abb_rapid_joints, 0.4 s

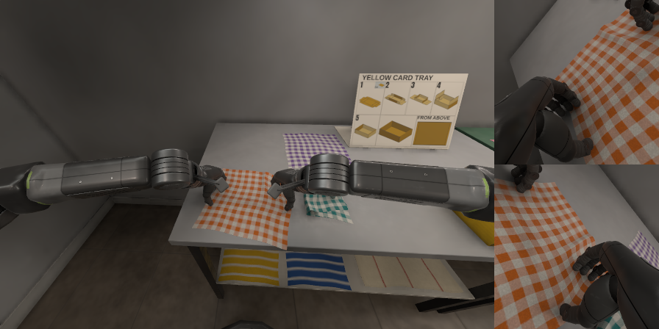R joints 104 42 -96 121 58 -67 64, 485 -82 854, 0 0 -100, 93 38 0, 55, tips 15 13 124, 21 81 125, 5 83 125, -12 79 122, -27 81 109. L joints 102 48 -95 122 58 -68 63, 491 126 854, 0 0 -100, -95 30 0, 52, tips 15 -14 124, 21 -81 125, 4 -82 125, -13 -80 121, -28 -82 110. Torso joints 184. Base. Head 3 32. Camera 164 5 1274, 75 4 -66, 5 -100 -1
T_ROB_R: MoveAbsJ [103.7,42.0,-96.2,120.7,58.1,-66.6,64.4], vmax, fine, tool0;
T_ROB_R: g_MoveTo 54.5;
T_ROB_R: Set_thumb [14.9,12.5,123.8];
T_ROB_R: Set_index [21.0,81.4,125.1];
T_ROB_R: Set_middle [4.8,82.7,124.7];
T_ROB_R: Set_ring [-12.3,79.0,121.6];
T_ROB_R: Set_little [-27.4,80.9,109.3];
T_ROB_L: MoveAbsJ [102.5,48.3,-94.7,121.7,57.9,-67.7,63.1], vmax, fine, tool0;
T_ROB_L: g_MoveTo 52.2;
T_ROB_L: Set_thumb [15.0,-14.1,124.1];
T_ROB_L: Set_index [20.8,-80.7,124.9];
T_ROB_L: Set_middle [4.2,-81.8,124.6];
T_ROB_L: Set_ring [-12.6,-79.6,121.3];
T_ROB_L: Set_little [-27.7,-81.7,109.5];
Set_torso [183.8];
Set_base [0.0,0.0,0.0];
Set_head [3.0,32.0];

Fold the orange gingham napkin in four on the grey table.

T_ROB_R: MoveAbsJ [103.6,42.2,-96.3,120.9,57.9,-66.6,64.5], vmax, fine, tool0;
T_ROB_R: g_MoveTo 14.1;
T_ROB_R: Set_thumb [17.2,44.4,117.7];
T_ROB_R: Set_index [21.0,69.3,124.2];
T_ROB_R: Set_middle [4.3,74.2,123.7];
T_ROB_R: Set_ring [-12.4,78.0,121.6];
T_ROB_R: Set_little [-27.4,79.9,109.3];
T_ROB_L: MoveAbsJ [102.3,48.4,-94.8,121.8,57.8,-67.6,63.1], vmax, fine, tool0;
T_ROB_L: g_MoveTo 24.4;
T_ROB_L: Set_thumb [16.1,-37.2,120.7];
T_ROB_L: Set_index [20.9,-71.0,124.5];
T_ROB_L: Set_middle [4.2,-76.4,124.5];
T_ROB_L: Set_ring [-12.6,-76.6,121.3];
T_ROB_L: Set_little [-27.7,-78.7,109.5];
Set_base [-0.1,0.0,0.0];
